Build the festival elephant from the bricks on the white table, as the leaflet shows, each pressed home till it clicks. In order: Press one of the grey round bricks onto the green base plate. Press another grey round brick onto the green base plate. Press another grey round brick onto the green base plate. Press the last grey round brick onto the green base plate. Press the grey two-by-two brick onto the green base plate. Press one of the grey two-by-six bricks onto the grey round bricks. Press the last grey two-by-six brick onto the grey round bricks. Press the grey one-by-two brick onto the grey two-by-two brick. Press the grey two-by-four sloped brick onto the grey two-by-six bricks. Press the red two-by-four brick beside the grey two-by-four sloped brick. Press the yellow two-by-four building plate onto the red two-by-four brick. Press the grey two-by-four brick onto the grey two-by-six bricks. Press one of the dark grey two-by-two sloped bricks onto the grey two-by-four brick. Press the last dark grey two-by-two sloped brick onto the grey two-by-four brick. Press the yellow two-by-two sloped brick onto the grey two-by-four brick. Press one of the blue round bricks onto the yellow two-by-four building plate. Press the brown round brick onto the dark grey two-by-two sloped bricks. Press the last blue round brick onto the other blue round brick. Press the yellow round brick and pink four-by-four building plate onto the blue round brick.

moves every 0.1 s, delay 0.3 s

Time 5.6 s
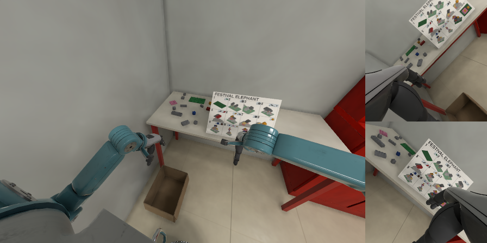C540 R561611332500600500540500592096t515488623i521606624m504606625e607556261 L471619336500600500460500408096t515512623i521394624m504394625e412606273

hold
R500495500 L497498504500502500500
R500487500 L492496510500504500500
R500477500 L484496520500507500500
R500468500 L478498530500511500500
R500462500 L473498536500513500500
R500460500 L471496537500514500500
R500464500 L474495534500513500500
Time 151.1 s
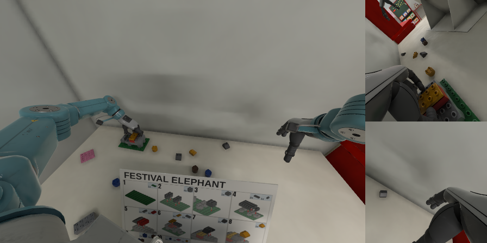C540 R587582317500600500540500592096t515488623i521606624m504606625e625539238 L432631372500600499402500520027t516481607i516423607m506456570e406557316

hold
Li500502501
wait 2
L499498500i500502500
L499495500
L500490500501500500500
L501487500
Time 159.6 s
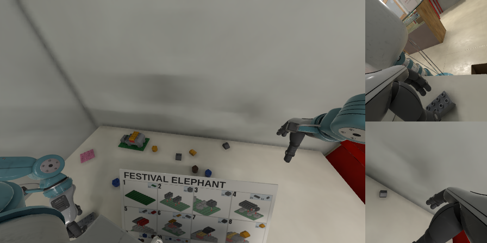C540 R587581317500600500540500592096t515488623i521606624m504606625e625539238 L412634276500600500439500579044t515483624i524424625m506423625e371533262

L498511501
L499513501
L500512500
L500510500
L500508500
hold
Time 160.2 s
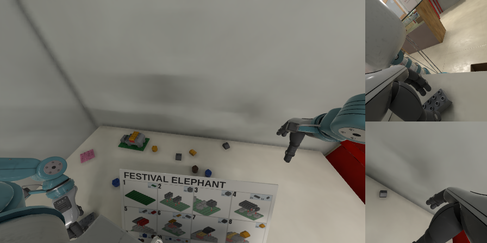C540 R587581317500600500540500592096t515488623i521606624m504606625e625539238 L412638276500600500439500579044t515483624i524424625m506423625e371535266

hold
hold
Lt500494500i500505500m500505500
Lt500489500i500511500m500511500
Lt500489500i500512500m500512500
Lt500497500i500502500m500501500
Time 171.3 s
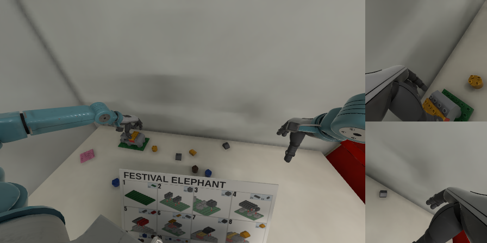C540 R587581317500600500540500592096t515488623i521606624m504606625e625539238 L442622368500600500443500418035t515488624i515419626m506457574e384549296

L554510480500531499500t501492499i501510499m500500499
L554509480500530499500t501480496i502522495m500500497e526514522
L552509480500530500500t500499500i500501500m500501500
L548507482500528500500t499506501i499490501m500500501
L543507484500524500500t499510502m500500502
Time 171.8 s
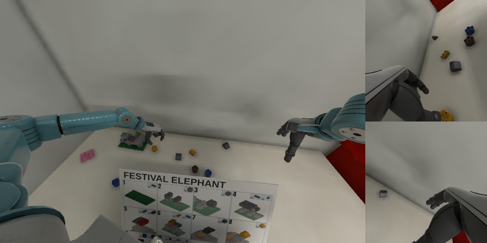C540 R587581317500600500540500592096t515488623i521606624m504606625e625539238 L472627357500600500408500462017t516476623i516433624m506456573e395558307

L535507487500520500500
L528508489500516500500
L518508493500510499500
L511507496500506499500
hold
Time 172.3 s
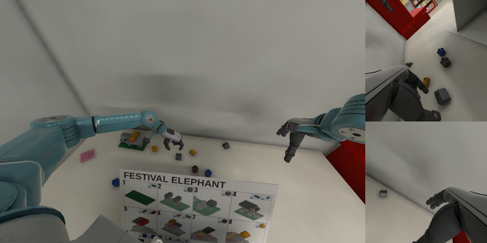C540 R587581317500600500540500592096t515488623i521606624m504606625e625539238 L493631349500600500400500504028t515483625i515424625m506457574e411566316

L501502499
hold
L500500500
hold
hold
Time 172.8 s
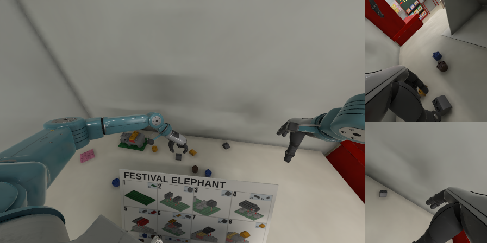C540 R587581317500600500540500592096t515488623i521606624m504606625e625539238 L496633348501600500400501509028t515483625i515424625m506457574e414568317

L499506500500500501500
L499512499500501501500
L499516499
L500516500
L500511500
L500504500
hold
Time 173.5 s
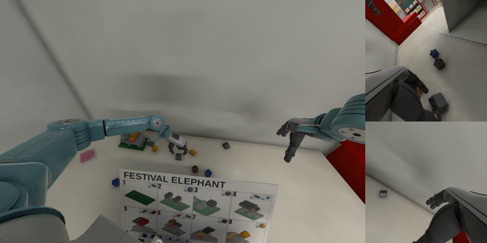C540 R587581317500600500540500592096t515488623i521606624m504606625e625539238 L496639348500600500400500510028t515483625i515424625m506457574e415570316

Lt500495500i500502501
Lt500489500i500507501
Lt500487500i500512500
Lt500495500i500509500
Li500503499
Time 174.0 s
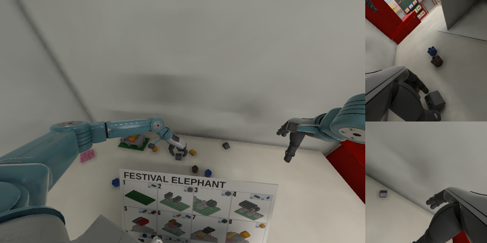C540 R587581317500600500540500592096t515488623i521606624m504606625e625539238 L496640348500600500400500510022t515478625i515426626m506457574e416571316

Lt501492498i501508498m500500499
Lt502484496i502514496m500500497
Lt502480494i503518495
Lm500500497
Li502519494m500500497
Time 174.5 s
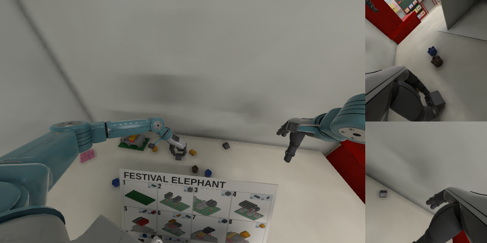C540 R587581317500600500540500592096t515488623i521606624m504606625e625539238 L496640348500600500400500510014t515473625i515432626m506456573e416571316

Lm500500497
Lm500500497
hold
L500499500m500500497
L498492501500497500500
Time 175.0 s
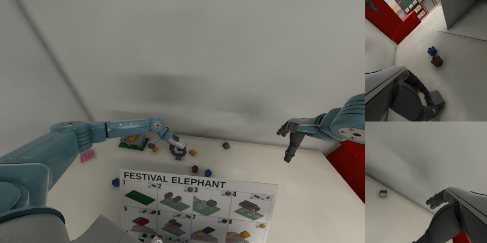C540 R587581317500600500540500592096t515488623i521606624m504606625e625539238 L496640348500600500400500510014t515473624i515432625m507456568e416571316

L494484502500493500500m500500497e488487500
L488479504500486500500
L483477507500479500500
L478478509500473500500m500499498
L475480510500469500500
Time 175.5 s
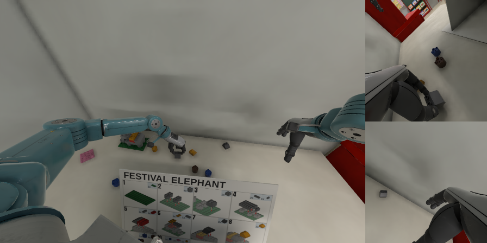C540 R587581317500600500540500592096t515488623i521606624m504606625e625539238 L493634349500600500400500498014t515473624i515432625m507456564e411566316

L474482510500467500500
L473485510500467500500
L473488510500467500500
L473489510500467499500
L473491510500467499500
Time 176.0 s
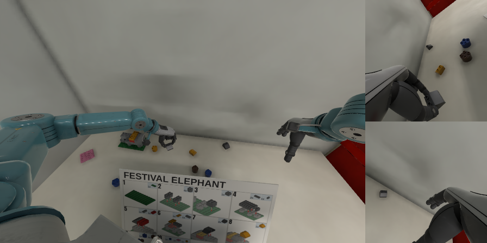C540 R587581317500600500540500592096t515488623i521606624m504606625e625539238 L478623355499600500420500440014t515473624i515432625m507455562e397559309

L473493511500467500500
L473495511500467500500
L473495511500468500500
L473496510500468500500
L473497510500467500500t500481494e503499503
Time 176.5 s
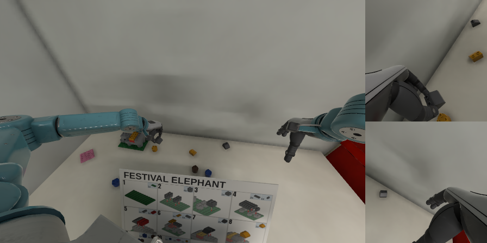C540 R587581317500600500540500592096t515488623i521606624m504606625e625539238 L465619360500600500463500407014t515473624i515432625m507455562e392557304

L473499510499467501500
L473499511500467501500
L474500510500468500500
L473500510500468500500
L474500510500467501500
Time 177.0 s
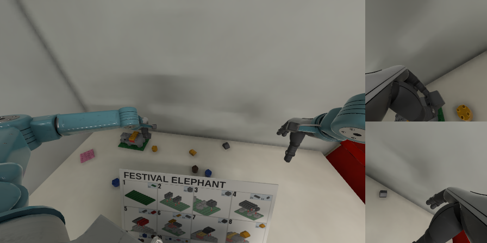C540 R587581317500600500540500592096t515488623i521606624m504606625e625539238 L450618365500600500524500403014t514473624i515432625m507455562e393557305

L474500511500467501500
L474501510500468500500
L474501510500469500500e512503509
L476502509500471501500e512503509
L480502508500474501500e512503509
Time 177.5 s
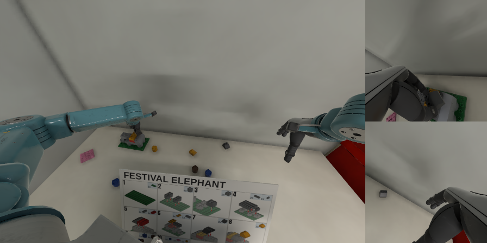C540 R587581317500600500540500592096t515488623i521606624m504606625e625539238 L436618371501600500575500434014t514473624i515432625m507455562e398560309

L483503506500478501500
L486502505500483500500
L490503504500488500500
L494504502500492501500
L497503501
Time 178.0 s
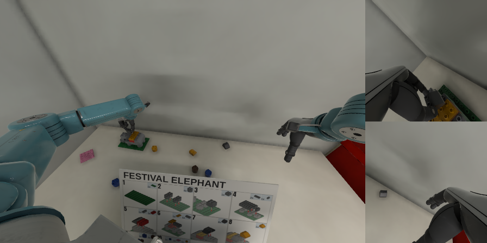C540 R587581317500600500540500592096t515488623i521606624m504606625e625539238 L424619375500600500597500476014t514473624i515432625m507455562e403561312

Lt503481495
hold
hold
L501502501500498499500
L501505502500497499500
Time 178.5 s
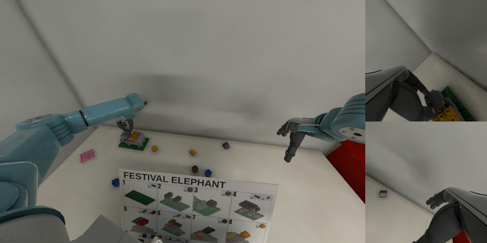C540 R587581317500600500540500592096t515488623i521606624m504606625e625539238 L423620375499600500598501481014t514473624i515432625m507455562e405562313

L501507501
L500507500
L500505500
L501502500
L502501500
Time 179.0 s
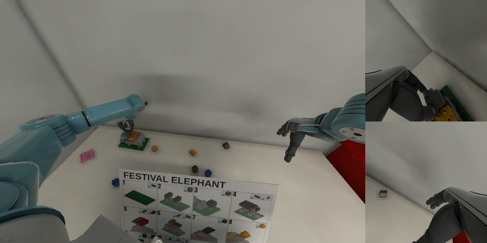C540 R587581317500600500540500592096t515488623i521606624m504606625e625539238 L424623376500600500599500484014t515473624i515432625m507455562e406564314

hold
L501501499
L500502498
L500502500
L500501502
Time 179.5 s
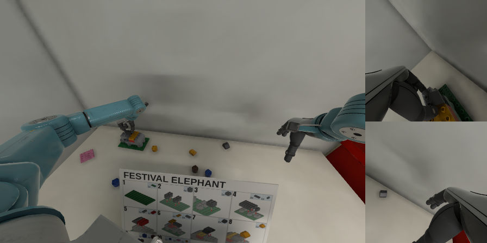C540 R587581317500600500540500592096t515488623i521606624m504606625e625539238 L424623376500600500599500483014t515473624i515432625m507455562e406564314

hold
L500502500
L500503499
L500505499
hold
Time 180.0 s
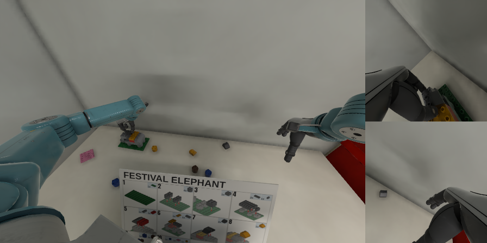C540 R587581317500600500540500592096t515488623i521606624m504606625e625539238 L424624376500600500599500483014t514473624i515432625m507455562e406564314

L500505500500500500500
hold
hold
L500504500t501486496i502514496
L500502500t501495499i501505499
L500501500t500501500i500499500
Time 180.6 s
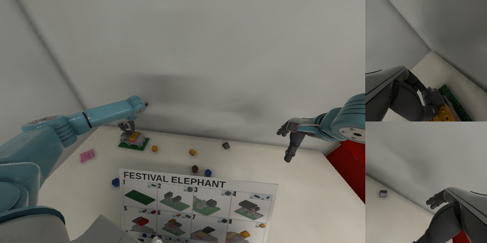C540 R587581317500600500540500592096t515488623i521606624m504606625e625539238 L424624376501600501599499484014t514473624i515432625m507455562e406564314

L500500500t500501500i500499500
Lt500502500i500499500
Lt500502500i500498500
Lt500507500i500495500m500500502
Lt501508500i500495500m500501506
Lt501505500i500498500m500501508
L500498500m500501507
L500494500m500500505
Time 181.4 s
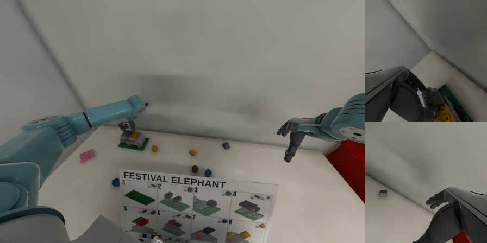C540 R587581317500600500540500592096t515488623i521606624m504606625e625539238 L424624376500600500599500484023t514479624i515426625m507455564e406564314

L500490500m500500504
L500487500
L497488500
L490494501
L486499501
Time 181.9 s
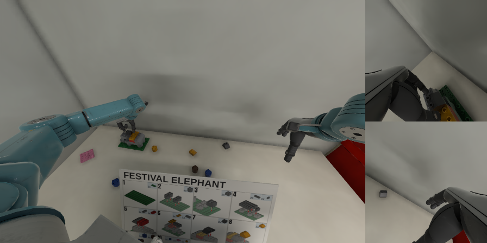C540 R587581317500600500540500592096t515488623i521606624m504606625e625539238 L424621376500600500599500483026t515482624i515425625m507457573e405563314

L484501501
L487501501
L493503501
L497505500
L499506500
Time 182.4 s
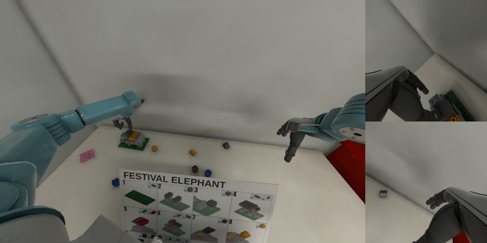C540 R587581317500600500540500592096t515488623i521606624m504606625e625539238 L418618376500600500599500484026t515482624i515425625m507457574e402561312

L499506500
L500507500t501499500
L500509500
L500510500t501498500
L500511500499500501500
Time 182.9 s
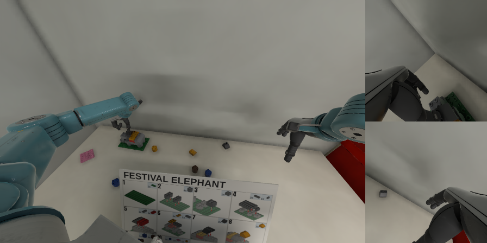C540 R587581317500600500540500592096t515488623i521606624m504606625e625539238 L417620377501600501599500484027t514483624i515425625m507457574e402562312

Lt503499500
hold
Lt504499501
hold
L500509499t505498501
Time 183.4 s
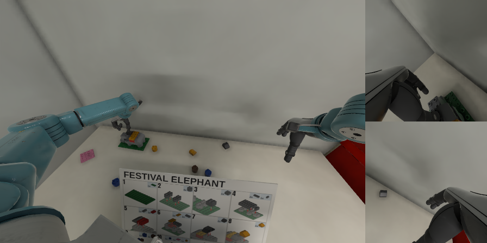C540 R587581317500600500540500592096t515488623i521606624m504606625e624539238 L417621377502600501599498484026t513482624i515425625m507457574e402562312

L500506499
L500503500t505498501
L500500501
L500495501t505498501
L500488500t501500500
L505487499500503501500t498503499i501499500
L513493498500509500500t497503499
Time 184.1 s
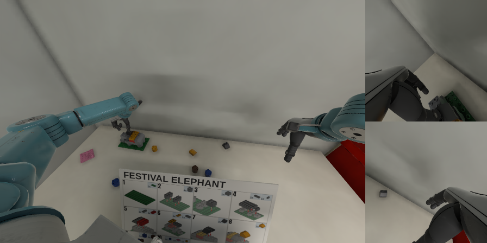C540 R587581317500600500540500592096t515488623i521606624m504606625e625539238 L417620376501600500599499484024t517480625i515425625m507457574e402562312

L523499497500517500500i500499500e497496499
L531502496500524500500e497497499
L538504496500529500500e499500499
L542506495500532500500e500502499
L544507494500533500500e501503500
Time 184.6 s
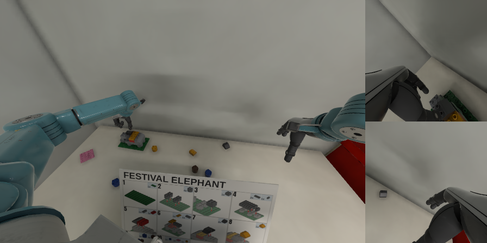C540 R587581317500600500540500592096t515488623i521606624m504606625e625539238 L424616375500600500594500466027t516482624i515424625m507457574e401560311

L545507494500533499500e502503501
L545507494500533499500
L544506494500532499500
L544506494500532500500
L544506494500533500500
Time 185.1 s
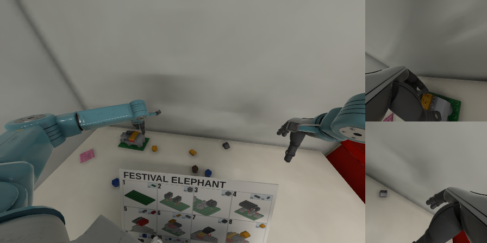C540 R587581317500600500540500592096t515488623i521606624m504606625e625538238 L447620373500600500558500418027t516483624i515424625m507457574e402561311

L544506494500533499500
L544506494500533499500
L545505494500533499500e512501507
L544505495500533499500e514500508
L541505495500531499500e515501508
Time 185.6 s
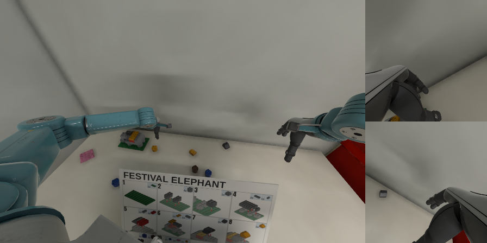C540 R587581317500600500540500592096t515488623i521606624m504606625e625538238 L471623369500600500500500400027t516483624i515424625m507457574e406564314

L538505495500528499500
L533504496500524500500
L527504497500520500500
L520505497500515499500
L513506498500510499500
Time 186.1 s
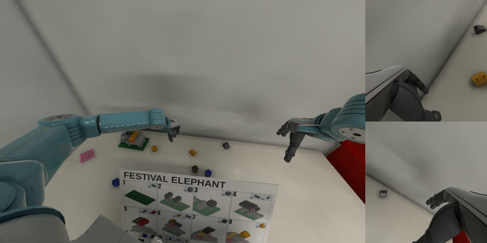C540 R587581317500600500540500592096t515488623i521606624m504606625e625539238 L494626366500600500446500416027t516483624i515424625m507457574e415565318

L508504499500506500500
L503502500
hold
hold
hold
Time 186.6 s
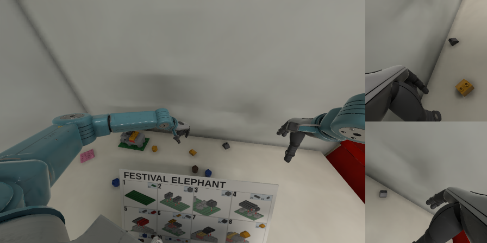C540 R587581317500600500540500592096t515488623i521606624m504606625e625539238 L502628365500600500429500430027t516483624i515424625m507457574e419566320

B500500496
B500500483
B500500466
B500500451
B500500442
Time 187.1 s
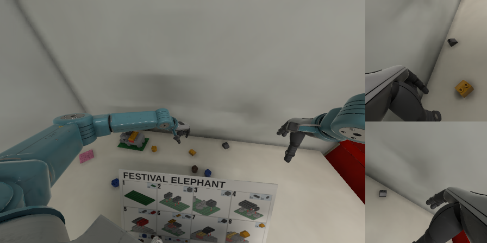C540 R587581317500600500540500592096t515488623i521606624m504606625e625539238 L502628365500600500429500430027t516483624i515424625m507457574e419566320

B500500437
B500500438
B500500444
B500500456
B500500472
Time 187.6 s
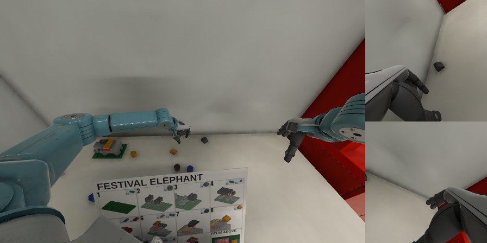C540 R587581317500600500540500592096t515488623i521606624m504606625e625539238 L502628365500600500429500430027t516483624i515424625m507457574e419566320

B500500489
L500500500
hold
hold
hold
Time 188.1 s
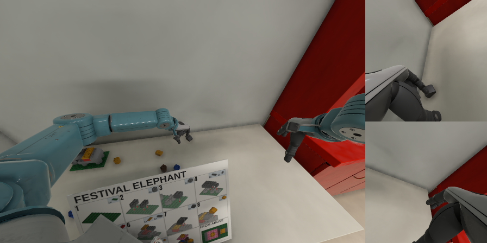C540 R587581317500600500540500592096t515488623i521606624m504606625e625539238 L502628365500600500429500429027t516483624i515424625m507457574e419566320

L504500506
L507502513
L512505521
L515509527
L516508527
